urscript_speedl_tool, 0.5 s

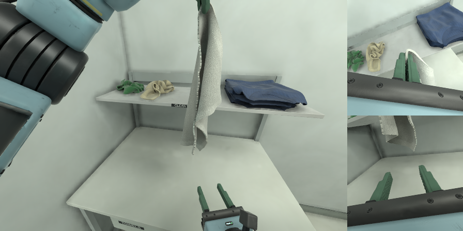R 118 393 259, -13 8 99, 99 -2 14, 57. L 76 -113 405, 29 50 82, 74 43 -52, 3. Base. Head 12 26. Camera 1441, 0 43 90, 100 0 0

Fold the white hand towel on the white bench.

speedl(in_tool([0.000, 0.000, 0.000, 0.00, 0.00, 0.00]), a=5) # right
rq_move(116) # right
speedl(in_tool([0.021, 0.025, 0.010, 0.03, -0.02, -0.04]), a=5) # left
rq_move(255) # left
set_base([0.000, 0.000, 0.000])
set_head([0.00, 0.00])
